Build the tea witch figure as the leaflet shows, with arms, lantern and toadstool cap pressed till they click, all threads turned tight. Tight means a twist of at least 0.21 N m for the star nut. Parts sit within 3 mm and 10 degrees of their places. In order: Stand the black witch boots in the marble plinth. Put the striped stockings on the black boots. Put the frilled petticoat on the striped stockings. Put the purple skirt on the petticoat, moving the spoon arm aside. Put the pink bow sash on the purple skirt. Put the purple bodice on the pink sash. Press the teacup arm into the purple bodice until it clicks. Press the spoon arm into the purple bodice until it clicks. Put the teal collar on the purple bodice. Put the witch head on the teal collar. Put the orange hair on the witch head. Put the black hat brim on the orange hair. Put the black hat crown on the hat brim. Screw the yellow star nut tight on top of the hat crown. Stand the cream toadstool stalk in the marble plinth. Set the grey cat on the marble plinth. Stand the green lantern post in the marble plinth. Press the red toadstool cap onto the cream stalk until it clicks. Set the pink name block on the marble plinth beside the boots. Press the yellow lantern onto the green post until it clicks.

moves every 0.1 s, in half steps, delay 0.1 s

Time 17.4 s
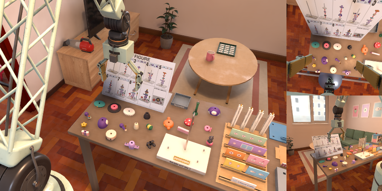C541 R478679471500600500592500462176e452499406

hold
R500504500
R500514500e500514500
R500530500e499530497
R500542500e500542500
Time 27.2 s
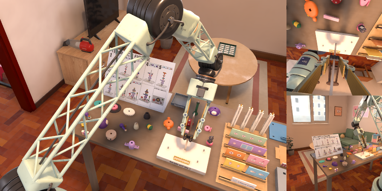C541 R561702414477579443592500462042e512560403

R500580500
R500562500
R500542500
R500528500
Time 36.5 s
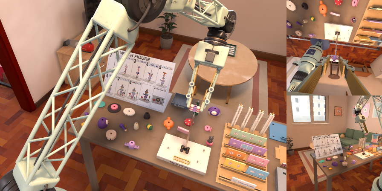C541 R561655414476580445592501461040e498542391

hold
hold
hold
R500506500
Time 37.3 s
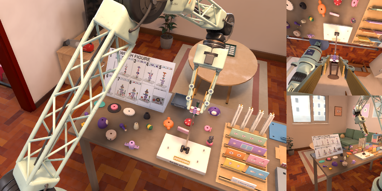C541 R561659415477579444592500461040e498543392

R500534500
R500540500
R500550500
R500570500
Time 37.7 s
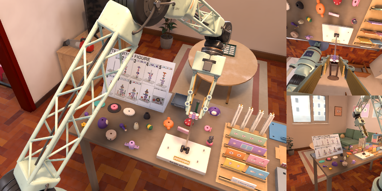C541 R561668414477579444592500461040e500546394

R500590500
R500598500
R499600502
R499596502
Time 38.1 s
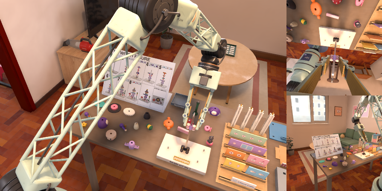C541 R561687414477579443592500462040e506552399

R499598502
R500594500
R500588500
R500570500
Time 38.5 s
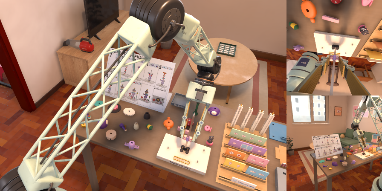C541 R561707414476578443592500461040e513562405

R500550500
R500532500
R499524502
R500514500
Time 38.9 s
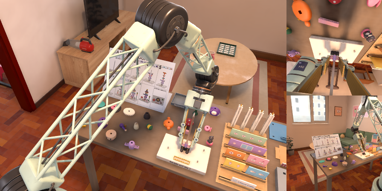C541 R561718414477579444592500462040e516568408

hold
hold
R500502500500500500517
hold
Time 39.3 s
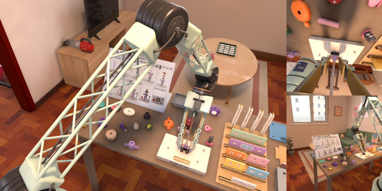C541 R561719414477580444592500461040e517568408

hold
hold
hold
hold
R502488508
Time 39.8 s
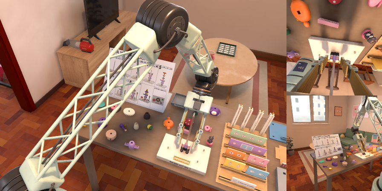C541 R561719414477579444592500461057e517568408

R507470525500502500500
R500460548500512500524
R484462572500524500500
R467476582500536500500
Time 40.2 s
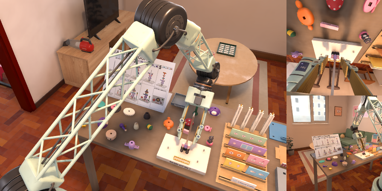C541 R561714420475580445591500458058e516568409

R448498583499546502500
R435514578501552503500
R425520575501554503500
R419518569503554502500
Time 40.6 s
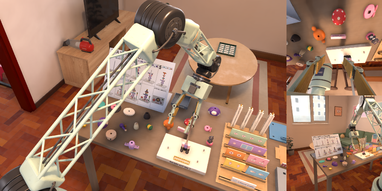C541 R551712438461580454574498433081e516572413

R417522565503556502500
R415518560505556503500
R415518560505556503500
R413516559505556503500
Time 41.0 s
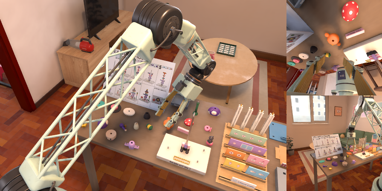C541 R533716452447580472543497410081e514570414

R413516559505556503500
R413516559505556503500
R413516559504556500500
R415516555504554500500
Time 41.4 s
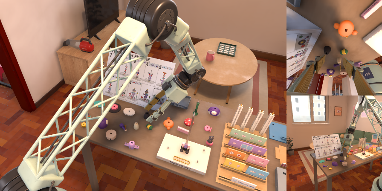C541 R514720465440580495505498400081e509565413

R419516553504552500500
R432514546504546500500
R449508533504534500500
R471504518503520502500
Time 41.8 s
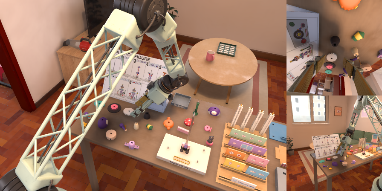C541 R497724476443581517470499405081e500558413

R487500506502510501500
hold
R500500500
hold
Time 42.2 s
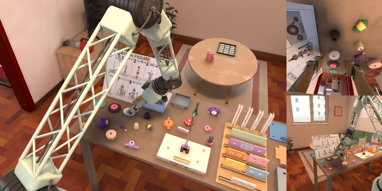C541 R493724478445580523461500408081e498556412

hold
R490516506
R478532510
R475536511
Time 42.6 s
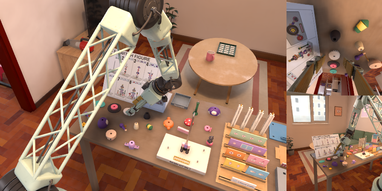C541 R493726479445580523461500408081e498557413

R482526508
R491514504
hold
hold
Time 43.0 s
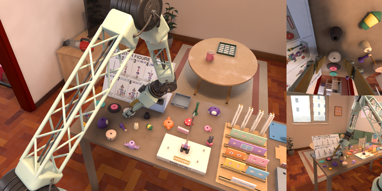C541 R489732481445580523461499408081e498561418

R500500500
R498500499500500500468
hold
R500500500
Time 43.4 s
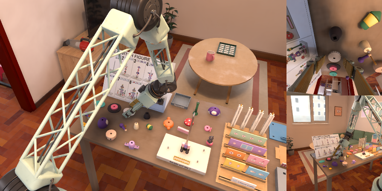C541 R489732481445580523461500408081e498561417

hold
hold
hold
R500496500
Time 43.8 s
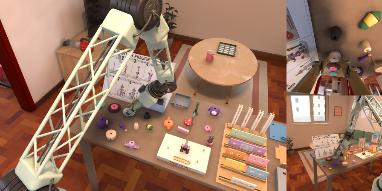C541 R489732481445580523461500408054e498561417

R506476494
R515450486
R530428471
R544420459
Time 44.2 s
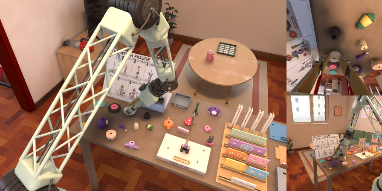C541 R490726479445580524460500408054e497557414

R555420448
R556424447
R557428445
R561428443
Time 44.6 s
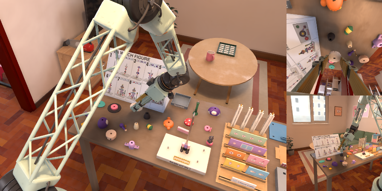C541 R501709469446580525460501408054e496546399

R562430444
R561430443
R561430443
R561430443499496502500
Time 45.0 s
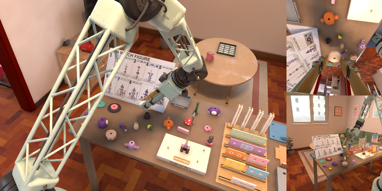C541 R514694457446580525460501408054e497539386

R561430443
R561430443
R561430443
R561430443
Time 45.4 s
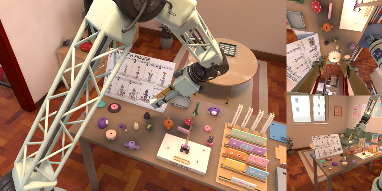C541 R527678444445580524461501408054e497535375

R562434441
R565440438
R571446437
R573454433
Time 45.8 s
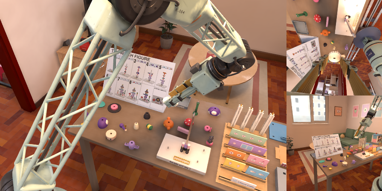C541 R538665433445580524461501408054e498532365

R574470432496498502500
R573484433
R558496448
R540502463
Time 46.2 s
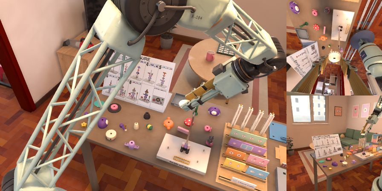C541 R554656418445580523461500408054e505534359

R522504482498498499500
hold
hold
hold
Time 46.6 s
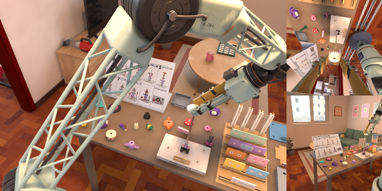C541 R561656412444580523462499408054e509537357

R500508500
R500514500
R500522500
R500526500
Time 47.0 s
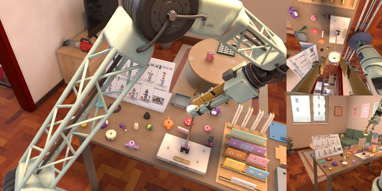C541 R561658412444580522462499407054e509537357

R500530500
R500532500
R500534500
R500540500
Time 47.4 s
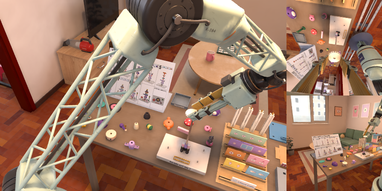C541 R561664412444580522462499407054e512539358

R500560500
R500578500
R500588500
R500590500
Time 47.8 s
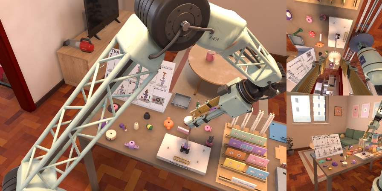C541 R561674412444580522462499407054e517543360

R500590500
R500590500
R500586500
R500578500
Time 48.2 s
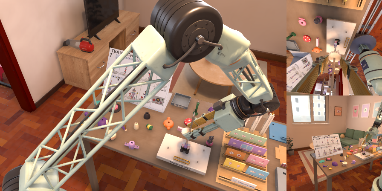C541 R561697412443579522462499407054e526552363

R500560500
R500540500
R500528500
R500522500
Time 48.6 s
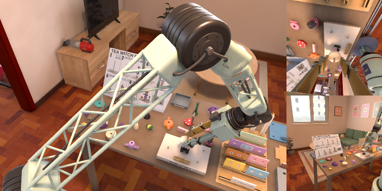C541 R561710412443579522462499407054e532558365

R500512500
hold
hold
R500500500500500500517
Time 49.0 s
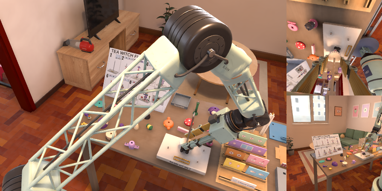C541 R561713412444580522462499407054e533559366

hold
hold
hold
R490490501500494500500
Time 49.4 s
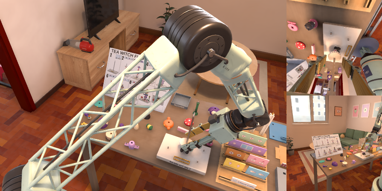C541 R561713412444580522462499407072e533559366

R472470500501486498500
R451448502499478497512
R435430502498472499500
R427424507498466499500
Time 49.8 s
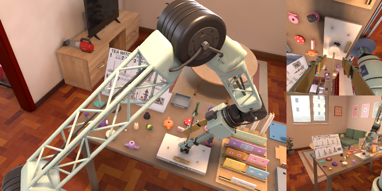C541 R556707412443580518471500404072e527554367

R421424505498462499500
R414434513497458501500
R407446521497454501500
R404464530497452501500
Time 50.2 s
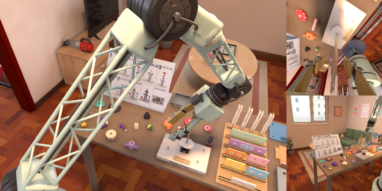C541 R539691413443582502497501400084e510542372

R402482538499450502500
R403502548499452502500
R407518553499454502500
R411532555499454502500
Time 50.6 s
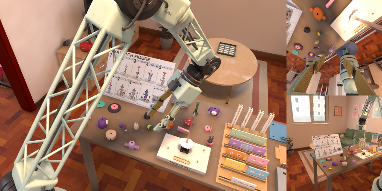C541 R518687421448583482532500405084e494536383

R414540557499456502500
R416540558502458501500
R419540557504460500500
R417542556504460500500
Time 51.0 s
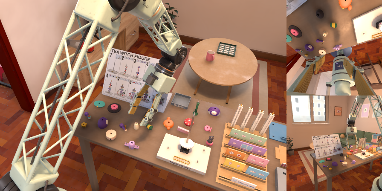C541 R501694432456583466559498419084e483540401

R417544556504460500500
R417542556504460500500
R417542556504460500500
R418542559504460500500
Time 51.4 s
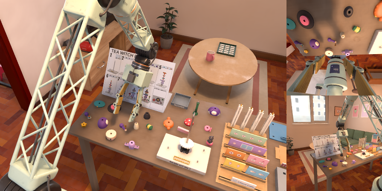C541 R481704446471584453584499446084e469544417

R418542559504460500500
R419542557506460501500
R421540554506460501500
R432534546506468501500
